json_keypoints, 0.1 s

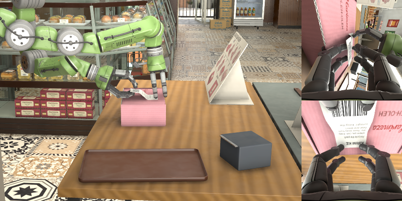R 663 43 104, 14 3 -99, -17 98 0, 36, tips 18 -26 147, 18 26 147, -18 26 147, -18 -26 147. L 559 24 121, 91 16 -38, 37 7 93, 14, tips 18 14 147, 18 -16 147, -18 -15 147, -18 14 146. Base. Camera 908 -1742 571, -15 95 -27, 99 16 0
{"right": {"points": [646.9, 39.2, 222.5, 668.2, 15.1, 103.6, 658.5, 70.1, 103.9], "thumb": [18.4, -25.7, 146.8], "index": [18.4, 26.2, 147.2], "middle": [-18.4, 25.7, 146.5], "ring": [-18.4, -25.8, 146.7]}, "left": {"points": [449.5, 4.4, 165.8, 565.3, 24.9, 136.5, 552.7, 22.6, 105.0], "thumb": [18.5, 14.3, 146.6], "index": [18.4, -15.7, 146.6], "middle": [-18.4, -15.1, 146.8], "ring": [-18.4, 14.3, 146.2]}, "base": [0.0, 0.0, 0.000]}

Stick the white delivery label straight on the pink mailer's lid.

{"right": {"points": [646.6, 39.5, 220.8, 668.2, 13.5, 101.9, 658.1, 71.7, 102.0], "thumb": [18.4, -25.5, 146.9], "index": [18.4, 29.2, 147.2], "middle": [-18.4, 25.8, 146.5], "ring": [-18.4, -26.2, 146.6]}, "left": {"points": [438.8, 5.1, 165.3, 555.4, 22.6, 136.9, 542.9, 20.6, 105.2], "thumb": [18.4, 14.3, 146.7], "index": [18.4, -15.4, 146.4], "middle": [-18.4, -15.1, 146.0], "ring": [-18.4, 15.3, 145.7]}}
